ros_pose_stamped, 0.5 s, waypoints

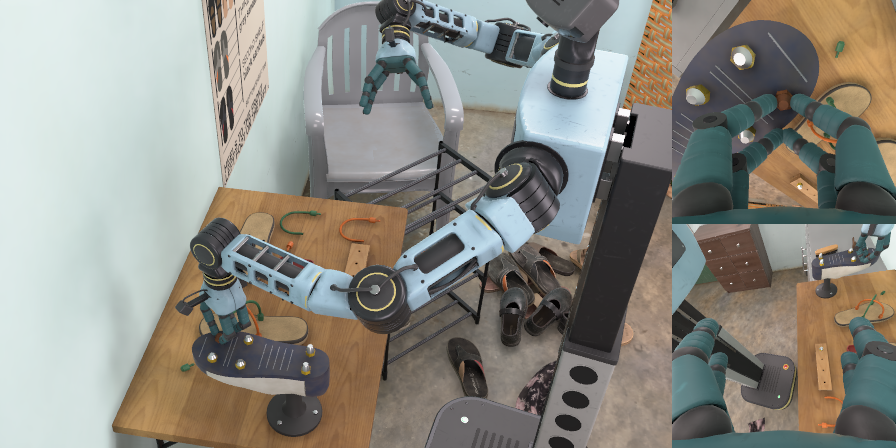R 389 -102 418, -30 80 -51, 95 24 -19, 112, tips 19 -66 131, 19 66 131, -19 66 131, -19 -66 131. L 544 402 180, 0 0 -100, 87 -50 0, 10, tips 19 13 130, 19 -14 130, -19 -6 130, -19 4 130. Base. Camera -13 1266 1341, 27 -70 -66, -93 -37 0
right_pose: {position: {x: 0.3889, y: -0.1020, z: 0.4179}, orientation: {x: -0.572, y: -0.654, z: -0.233, w: 0.436}}
right_gripper: {position: 0.1117}
right_thumb: {thumb_x: 0.0186, thumb_y: -0.0659, thumb_z: 0.1312}
right_index: {index_x: 0.0186, index_y: 0.0657, index_z: 0.1312}
right_middle: {middle_x: -0.0186, middle_y: 0.0657, middle_z: 0.1312}
right_ring: {ring_x: -0.0186, ring_y: -0.0657, ring_z: 0.1312}
left_pose: {position: {x: 0.5437, y: 0.4015, z: 0.1803}, orientation: {x: -0.865, y: -0.502, z: -0.001, w: 0.002}}
left_gripper: {position: 0.0105}
left_thumb: {thumb_x: 0.0188, thumb_y: 0.0130, thumb_z: 0.1302}
left_index: {index_x: 0.0186, index_y: -0.0137, index_z: 0.1298}
left_middle: {middle_x: -0.0186, middle_y: -0.0056, middle_z: 0.1302}
left_ring: {ring_x: -0.0186, ring_y: 0.0043, ring_z: 0.1303}
base: {forward: 0.0000, left: 0.0000, turn_left: 0.000}

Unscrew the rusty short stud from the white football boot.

right_pose: {position: {x: 0.3890, y: -0.1017, z: 0.4179}, orientation: {x: -0.572, y: -0.654, z: -0.233, w: 0.436}}
left_pose: {position: {x: 0.5545, y: 0.3987, z: 0.1784}, orientation: {x: -0.676, y: -0.737, z: 0.001, w: 0.001}}
left_gripper: {position: 0.0000}
left_thumb: {thumb_x: 0.0184, thumb_y: -0.0133, thumb_z: 0.1148}
left_index: {index_x: 0.0186, index_y: 0.0243, index_z: 0.1038}
left_middle: {middle_x: -0.0186, middle_y: 0.0318, middle_z: 0.0989}
left_ring: {ring_x: -0.0186, ring_y: -0.0330, ring_z: 0.0981}
base: {forward: 0.0001, left: 0.0001, turn_left: 0.000}
